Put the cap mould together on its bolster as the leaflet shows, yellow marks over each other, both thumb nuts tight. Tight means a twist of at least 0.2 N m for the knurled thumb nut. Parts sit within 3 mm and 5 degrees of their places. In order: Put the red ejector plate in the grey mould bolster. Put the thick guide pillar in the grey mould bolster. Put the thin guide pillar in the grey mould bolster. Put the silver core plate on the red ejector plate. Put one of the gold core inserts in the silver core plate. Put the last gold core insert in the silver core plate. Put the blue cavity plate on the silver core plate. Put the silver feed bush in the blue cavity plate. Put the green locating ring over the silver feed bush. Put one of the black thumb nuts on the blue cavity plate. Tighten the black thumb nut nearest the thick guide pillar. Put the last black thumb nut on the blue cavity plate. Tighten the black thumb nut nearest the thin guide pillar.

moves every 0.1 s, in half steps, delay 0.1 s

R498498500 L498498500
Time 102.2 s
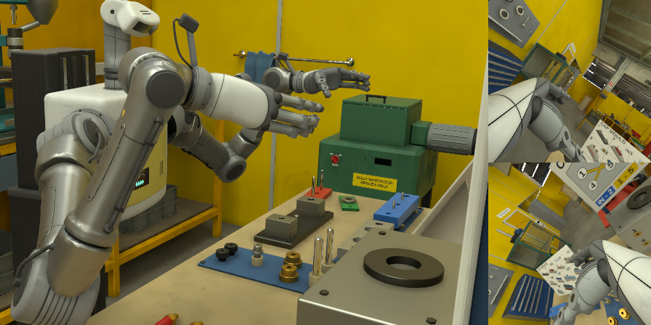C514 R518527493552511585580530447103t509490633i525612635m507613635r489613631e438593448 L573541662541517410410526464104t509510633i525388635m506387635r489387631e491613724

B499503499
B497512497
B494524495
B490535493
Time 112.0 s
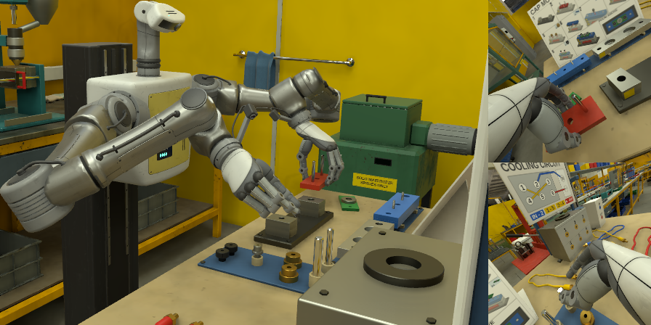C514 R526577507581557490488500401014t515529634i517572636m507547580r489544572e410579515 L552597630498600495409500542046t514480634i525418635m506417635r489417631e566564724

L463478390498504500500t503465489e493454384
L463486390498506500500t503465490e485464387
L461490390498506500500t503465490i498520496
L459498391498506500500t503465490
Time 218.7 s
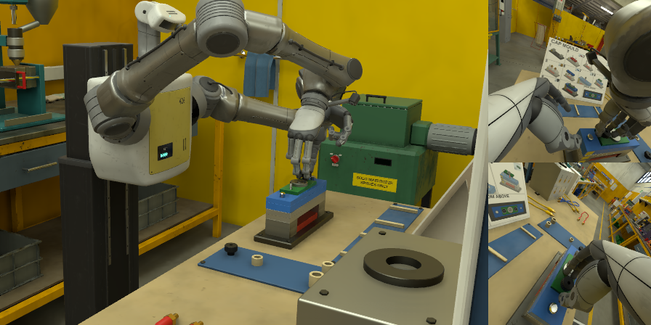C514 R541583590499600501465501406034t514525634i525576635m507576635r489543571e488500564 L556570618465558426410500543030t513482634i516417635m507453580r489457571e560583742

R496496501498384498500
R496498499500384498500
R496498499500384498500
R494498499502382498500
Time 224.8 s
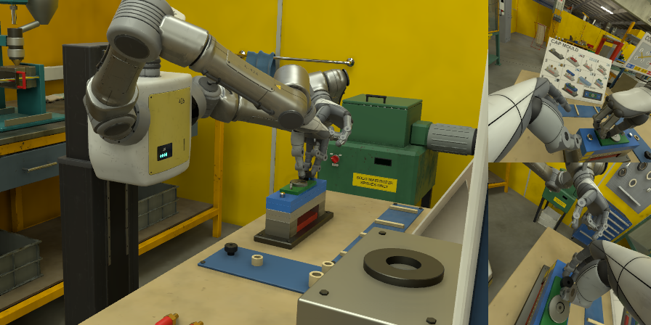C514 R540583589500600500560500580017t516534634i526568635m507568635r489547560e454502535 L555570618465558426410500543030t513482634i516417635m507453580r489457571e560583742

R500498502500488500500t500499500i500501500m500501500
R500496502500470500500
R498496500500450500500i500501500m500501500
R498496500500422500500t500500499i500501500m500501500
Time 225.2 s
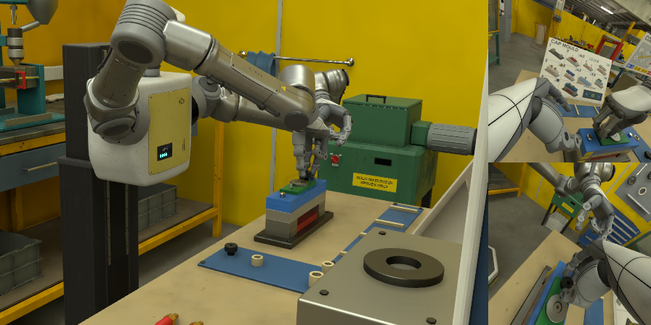C514 R540583589500600500547500588021t515532634i526569635m507569635r489547560e455505535 L555570618465558426410500543030t513482634i516417635m507453580r489457571e560583742

R500496500500398500500t500498500i500503500m500503500
R500496502502386500500t499492500i500507500m500507500r500499503
R500498502500384502500t499493500r500499506
R500498502500382502500i500504500m500503500r500499506
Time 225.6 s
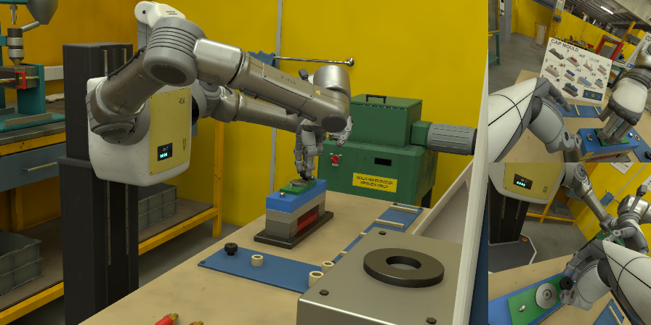C514 R541582589500600500486500599026t515530634i526572635m507573635r489546561e469513536 L556570618465558426409500543030t513482634i516417635m507453580r489457571e560583742

R500498502498382502500t500499500i499500500r500499506e596518569
R497500504498384502500r500498505
R497498504498384502500
R498498502498384502500r500499502e555490571
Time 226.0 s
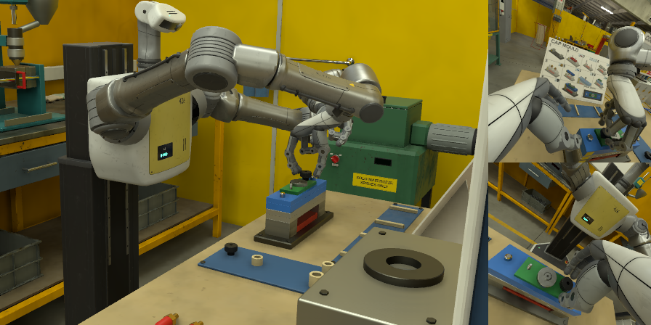C514 R541582589501600501417500555034t514525634i526576635m507576635r490544569e486517548 L556570618465558426410500543030t513482634i516417635m507453580r489457571e560583742

R500498502496384501500e539458579
R497498504496384499500r500500501e521440578
R497496504496382499500e505440564
R496496499496382499500e492440549
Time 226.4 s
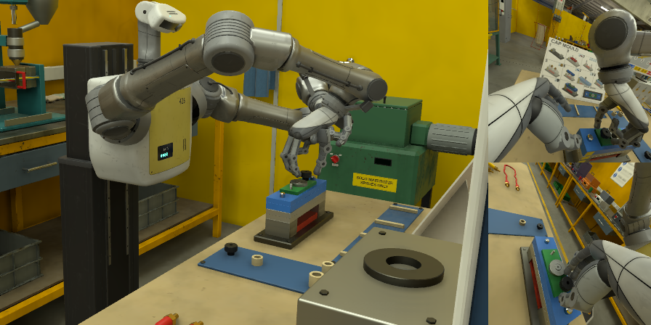C514 R541582590500600501407500464034t514525634i525575635m507576635r490543571e493510562 L556570618465558426410500543030t513482634i516417635m507453580r489457571e560583742

R498496498498384500500e480444529
R496496497498384500500
R496498499498382500500
R496498499498382498500
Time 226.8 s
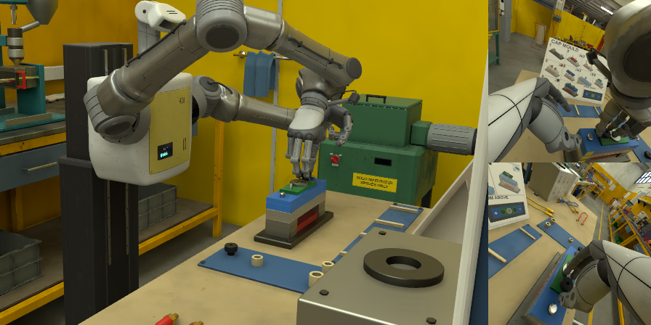C514 R541582590499600500465500406034t514525634i525575635m507576635r489544571e489499567 L556570618465558426410500543030t513482634i516417635m507453580r489457571e560583742

R496498499498384498500
R496496499500384498500
R496496499500384498500
R496498499500384498500
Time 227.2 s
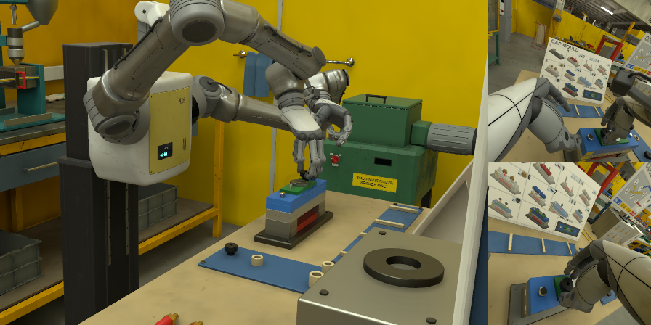C514 R541582590499600500547500412034t514525634i525575635m507576635r489544571e477495557 L556570618465558426410500543030t513482634i516417635m507453580r489457571e560583742

R496498499500382498500e414536411
R496498499502384498500
R496500499502392498500
R496500497502430498500
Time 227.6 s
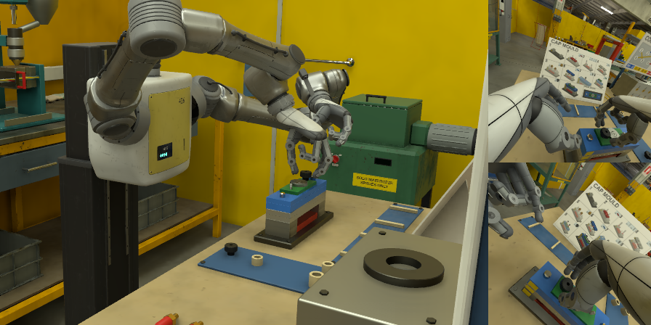C514 R541582590499600499597501476034t514525634i525575635m507576635r489544571e460502539 L555570618465558426410500543030t513482634i516417635m507453580r489457571e560583742

R498498498503472496500
hold
hold
Rt500501500m500499500
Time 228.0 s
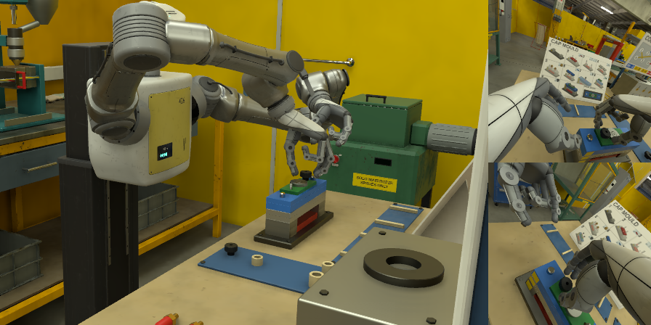C514 R541582590500600500600500497034t514525634i525575635m507576635r489544571e454507532 L556570618465558426410500543030t513482634i516417635m507453580r489457571e560583742

R498500500500500500500t501505500i500497500m500495500
Rt501508500i500493500m500492500
Rt502510500i500490500m500490500
Rt501506500i500490500m500495500
Rt500498500i500496500m500495500
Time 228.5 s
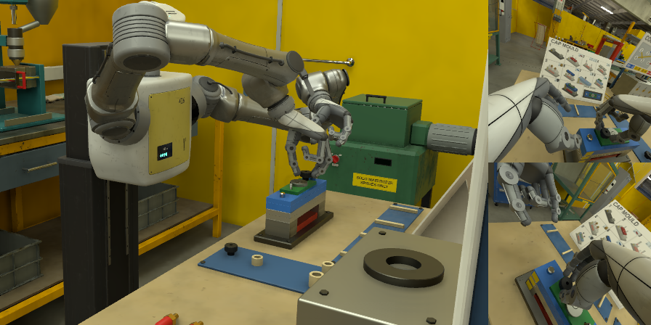C514 R541582589500600500600500497021t515531634i525569635m507568635r489544571e454508532 L556570618465558426410500543030t513482634i516417635m507453580r489457571e560583742

Rt500506498i500499499m500497498r500500499
Rt501514496i499496498m500494497r500500497
R496498501500502500500t502521493i499494497m500493496
R498498502500520500500t502520494i499493498r500500497e513484515
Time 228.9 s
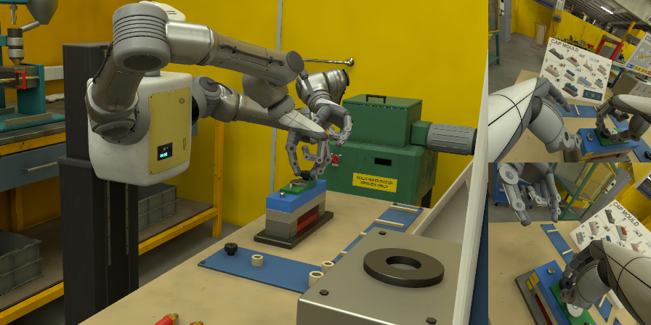C514 R541583589500600500600500497018t516532634i526567635m507566635r489544570e454508532 L556570618465558426410500543030t513482634i516417635m507453580r489457571e560583742

R498498502500546500500t502519494i498492497m499491496r500500497
R500498502500576502500t502519494i498491497r500500497
R500498502500602502500t502519494r500500497e576454575
R500498502498614502500t502519494r500500497
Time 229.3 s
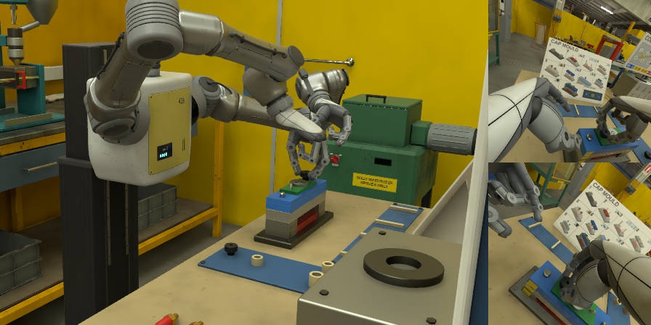C514 R540583589499600501591501458017t516533634i525567635m506566635r490544566e459502538 L555570618465558426410500543030t513482634i516417635m507453580r489457571e560583742

R498498502496618501500t502519494r500501497
R498498500496618501500t502519494r500501497e588486590
R498498500498618502500t501519494
R498498500498618502500t501519494r500501498
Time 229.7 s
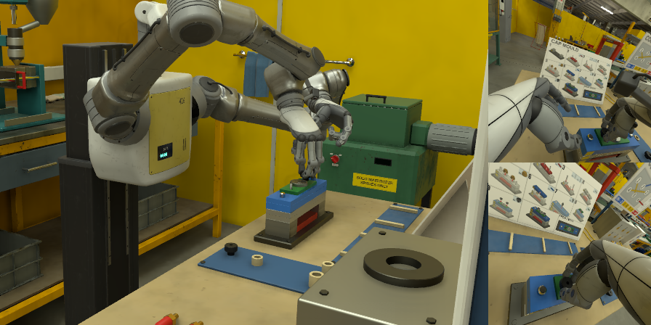C514 R540583590500600501538502408017t516533634i525567635m506566635r489544563e476496555 L556570618465558426410500543030t513482634i516417635m507453580r489457571e560583742

R498498500498618502500t501519494e565526550
R498498500498618502500t501519494r499501499
R496498499500618502500t501519494r499501499
R496498499500618502500t501519494e536542505
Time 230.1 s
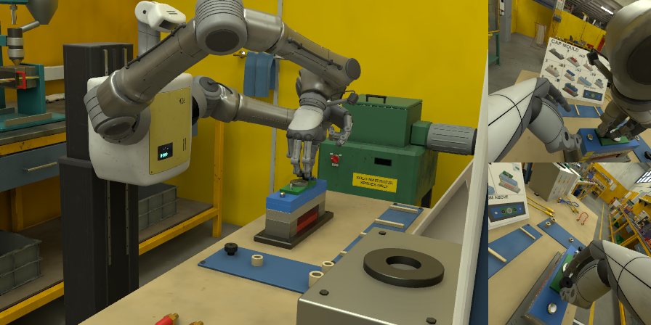C514 R541583590500600500446500416017t516533634i525568635m506566635r489546561e489500566 L556570618465558426410500543030t513482634i516417635m507453580r489457571e560583742

R496498499500616502500t501519494
R498498500500618500500t501519494
R496498499502618500500t501519494e497532465
R496498497502616500500t501519494
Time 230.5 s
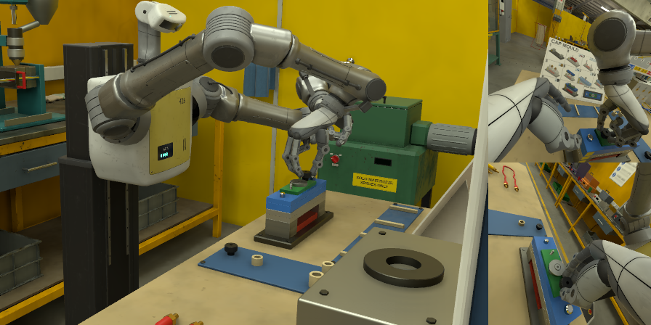C514 R541583590500600500401500485017t516534634i525568635m506566635r488546560e493508564 L556570618465558426410500543030t513482634i516417635m507453580r489457571e560583742

R498498498502618500500t501519494
R498498500502618498500t501519494e455508440
R498498500502618498500t501519494
R498498500502618498500t500519494
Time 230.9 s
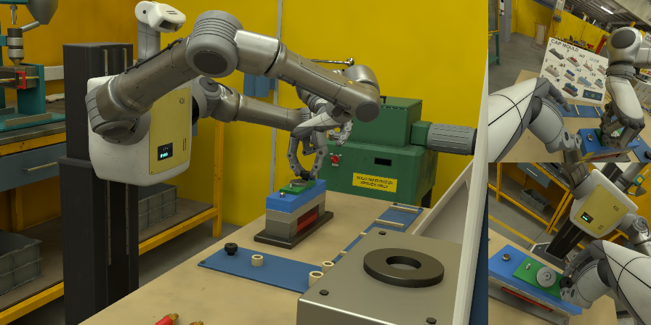C514 R541583590500600500424500565017t516534634i525568635m506566635r488546560e487510553 L556570618465558426410500543030t513482634i516417635m507453580r489457571e560583742

R498498498502618500500t500519494m500492497
R498498498502618498500t500519494e411492439
R498498500502618498500t500519494
R498498498500618498500t500519494e410482461
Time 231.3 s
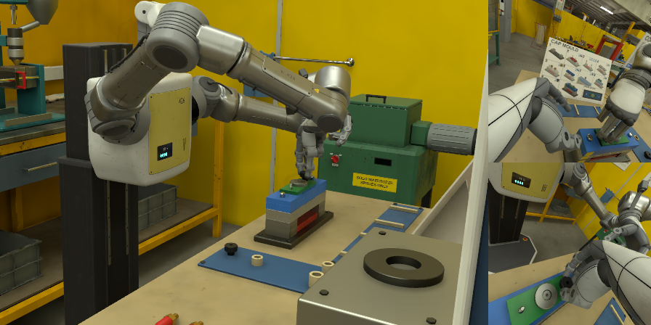C514 R541583590499600499499501600017t516534634i525568635m506566635r488546560e470507541 L555570618465558426410500543030t513482634i516417635m507453580r489457571e560583742

R498498498500612498500t500519494e423480476
R500496500503574496500t500518494
R500496500503530496500t500518494
R500498500t500519494
